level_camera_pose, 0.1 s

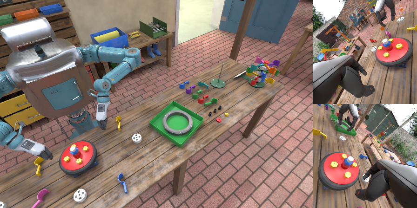R -573 757 389, 1 100 0, 96 -1 -26, 22, tips 15 21 124, 15 72 125, 6 44 74. L -319 754 574, 0 100 0, -1 0 100, 22, tips 15 -21 124, 15 -73 125, 6 -44 74. Base. Camera 946, -3 72 69, 100 4 0
R357689347501600500596499474022t500500500i500500500m500500500 L420688393500600500499500600022t500500500i500500500m500500500 B500500500

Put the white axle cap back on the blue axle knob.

R347689341500600500595500470021 L420689393500600500499500600022
